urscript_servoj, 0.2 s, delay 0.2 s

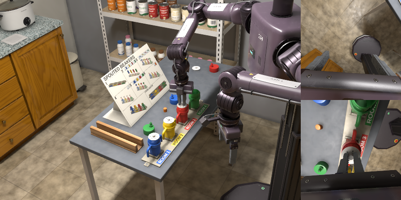R joints 78 54 -103 110 -71 -14 -103, 401 -225 128, 0 0 -100, -92 39 0, 12. L joints 143 75 -141 133 -83 10 142, 342 311 299, 0 0 -100, 0 -100 0, 110. Torso joints 891. Base. Camera 656 1202 1183, -6 -81 -58, -99 12 -8
servoj([1.3625, 0.9403, -1.7987, 1.9145, -1.2345, -0.2520, -1.7896]) # right
rq_move(227) # right
servoj([2.5025, 1.3157, -2.4581, 2.3183, -1.4507, 0.1672, 2.4859]) # left
rq_move(0) # left
set_torso([0.891])
set_base([0.000, 0.000, 0.0000])

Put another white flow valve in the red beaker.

servoj([1.3594, 0.9372, -1.8006, 1.9131, -1.2319, -0.2555, -1.7885]) # right
rq_move(192) # right
servoj([2.5015, 1.3138, -2.4580, 2.3169, -1.4495, 0.1679, 2.4858]) # left
set_base([0.000, 0.000, 0.0002])
